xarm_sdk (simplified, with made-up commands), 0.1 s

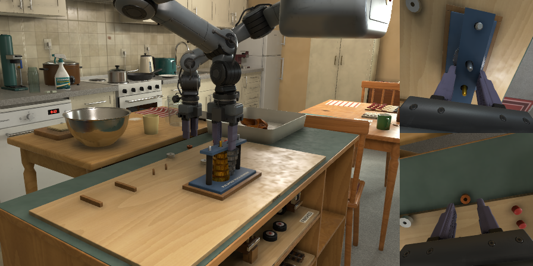R 589 -250 64, 0 0 -100, -2 -100 0, 40. L 286 -5 131, -1 -1 -100, -100 1 1, 39. Base. Camera -235 882 425, 55 -80 -25, -82 -57 1
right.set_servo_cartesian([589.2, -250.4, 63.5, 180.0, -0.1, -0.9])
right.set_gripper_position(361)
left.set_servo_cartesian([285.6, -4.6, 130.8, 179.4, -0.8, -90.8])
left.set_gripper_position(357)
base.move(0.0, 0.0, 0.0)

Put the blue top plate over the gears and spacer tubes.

right.set_servo_cartesian([589.5, -250.4, 63.6, 180.0, -0.1, -0.9])
left.set_servo_cartesian([285.5, -4.5, 129.8, 179.7, -1.4, -90.3])
left.set_gripper_position(245)
base.move(0.1, 0.1, 0.0)
